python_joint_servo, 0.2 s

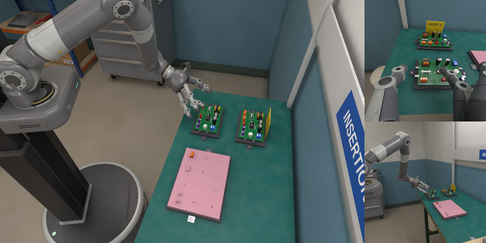R joints -4 58 31 114 81 -85 84, 668 151 92, 77 -35 -53, -39 -92 3, 85, tips 0 -58 184, 30 124 157, 0 50 186, -30 125 157. Torso joints 814. Camera 539 -675 811, 2 69 -73, 100 -8 -4
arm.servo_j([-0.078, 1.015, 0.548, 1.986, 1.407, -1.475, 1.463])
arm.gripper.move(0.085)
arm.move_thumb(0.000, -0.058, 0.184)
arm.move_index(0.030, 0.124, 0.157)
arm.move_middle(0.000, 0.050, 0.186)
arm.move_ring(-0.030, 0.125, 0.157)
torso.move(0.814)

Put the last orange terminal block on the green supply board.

arm.gripper.move(0.064)
arm.move_thumb(0.000, -0.046, 0.183)
arm.move_middle(0.000, 0.039, 0.185)
